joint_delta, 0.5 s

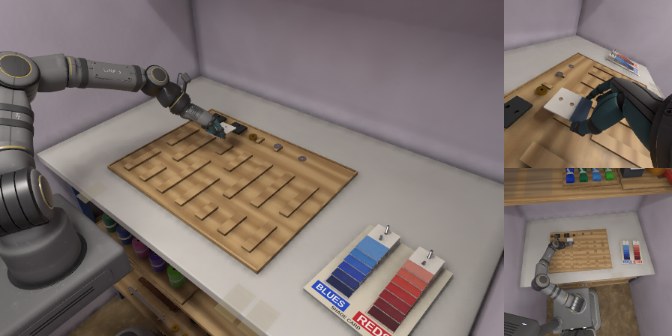R joints -63 57 -65 93 8 44 112, 573 30 82, 43 -2 -90, -1 -100 1, 33, tips 13 8 104, 13 69 106, 5 38 53. Torso joints 514. Base. Camera -26 -644 651, 58 53 -62, 65 -76 -4

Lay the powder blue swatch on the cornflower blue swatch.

R499500499501500500501485t501515498i501484498m500500500 B500491500
